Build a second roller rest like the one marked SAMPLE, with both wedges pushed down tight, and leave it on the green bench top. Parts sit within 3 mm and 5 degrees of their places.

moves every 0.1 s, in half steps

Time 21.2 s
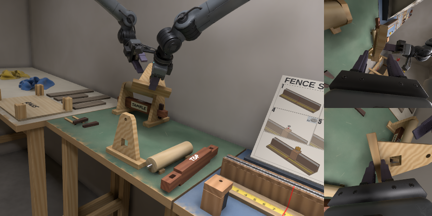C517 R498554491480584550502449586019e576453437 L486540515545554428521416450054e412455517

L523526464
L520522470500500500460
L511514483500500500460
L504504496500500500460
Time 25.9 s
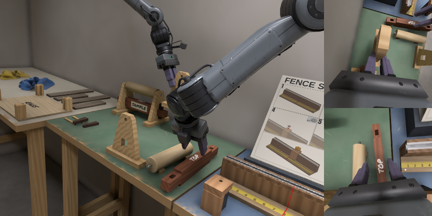C517 R538588427532584544581499442054e574483379 L522553501537588470437500422018e434449512

R502502496500506502500
hold
hold
R509520511
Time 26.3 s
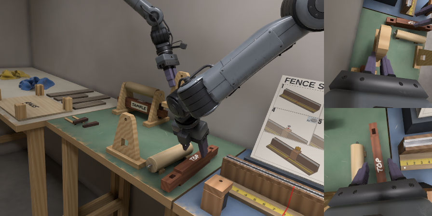C517 R538589427532584543580500440054e574483379 L521553501537588470437500422018e434449512

R518540521
R520548528
R518550527
R518546525
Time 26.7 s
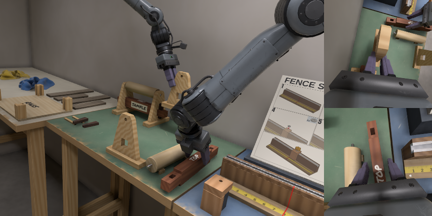C517 R542599432533584544580500440054e572485382 L522553501537588470437500422018e434449512

R514538519
R509520509
R502506502
hold
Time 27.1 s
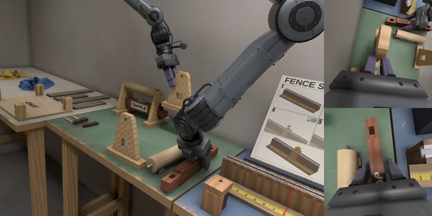C517 R544604435532584543580500440054e570487383 L521553501537588470437500422018e434449512

R500500500500498500460
R500498500500500500460
R500498500500500500460
R500500500500500500460
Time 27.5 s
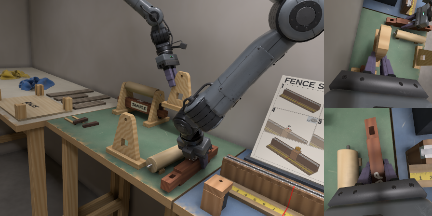C517 R544604435532584544580500440034e570487383 L521553501537588470437500422018e434449512

R500500500500500500465
hold
R500496500
R500472500 L500498500
R502444502 L500496502
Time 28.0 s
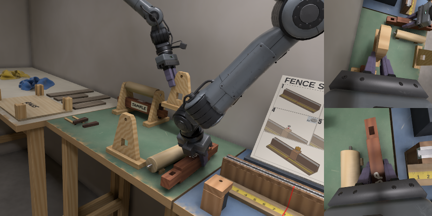C517 R544602435532584544580500440034e571486382 L521553501537588470437500422018e434449512

R502416502 L502496502
R500398500e541450488
R500394500
R501396506
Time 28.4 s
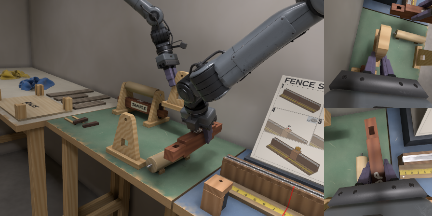C517 R544578435532584543580500440034e580475379 L522553501537588470437500422018e434449512

R494410523
R486436543502502500500
R480492566
R474544576500502500500
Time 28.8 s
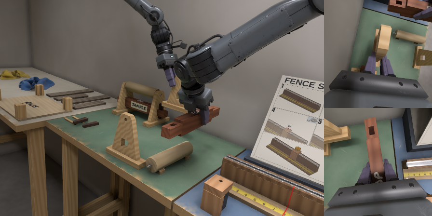C517 R540570446533584544580500439034e582473381 L522553501537588470437500422018e434449512

R475566578
R474568574498502500500
R472564571
R466558567
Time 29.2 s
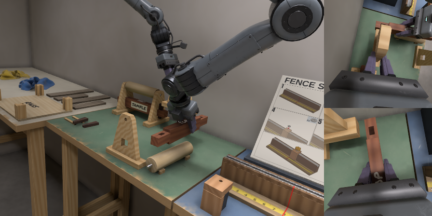C517 R534585462534584543579500438034e572485391 L521553501537588470437500422018e434449512

R459548562500502500500
R453538558
R444526555
R444518549500500502500
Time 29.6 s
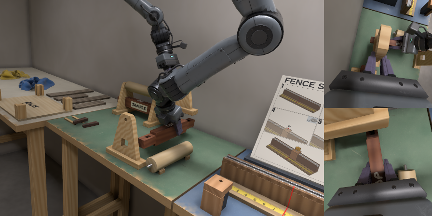C517 R523593475534584542578500438034e559495401 L521553501537588470437500422018e434449512

R451512540
R462510529
R477504518
R491500509
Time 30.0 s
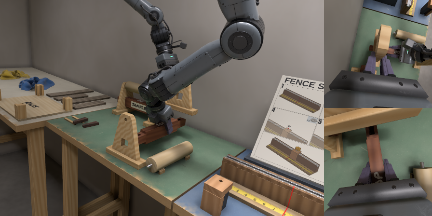C517 R516595481534584542578500437034e551499406 L521553501537588470437500422018e434449512

R498500502
hold
hold
hold
R496498494
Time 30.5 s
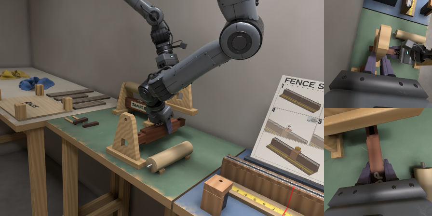C517 R516595481534584543578500438034e551499406 L521553501537588470437500422018e434449512

R489498487
R489498485
R489500487
R489500485
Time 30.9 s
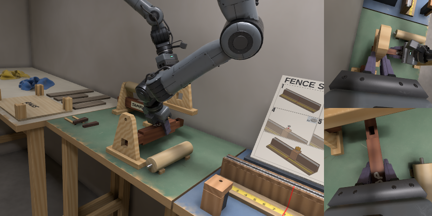C517 R514595478534584543578500438034e551499406 L522553501537588470437500422018e434449512

R482500477
R475500470
R473498468 L500504500
R475498470 L500526500
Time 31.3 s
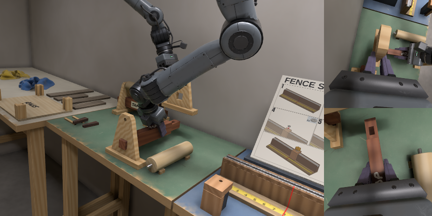C517 R509595472534584543578500438034e550499406 L522553501537588470437500422018e434449512

R480500474 L500552496
R484500479 L497572494
R491500487 L498580496
R493500493 L496584498
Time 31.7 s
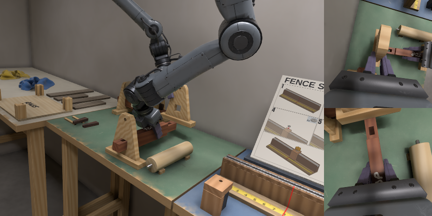C517 R505595468534584543578500438034e549499407 L521566501536588470437499422018e438459506

R493498493 L497580494
L493562489
L489540487
R498500502 L487518489
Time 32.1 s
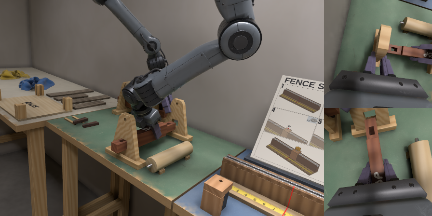C517 R504595466534584543578500438034e549499407 L519582498537588470437500422018e442468498

L487504485
L489500487
L491498489
L489500485500500500500
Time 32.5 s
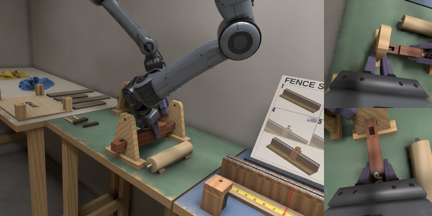C517 R504595466534584543578500438034e549500407 L517583496537588471438501422018e438468500

L486500481
R502500502 L487500483
L495500492
hold
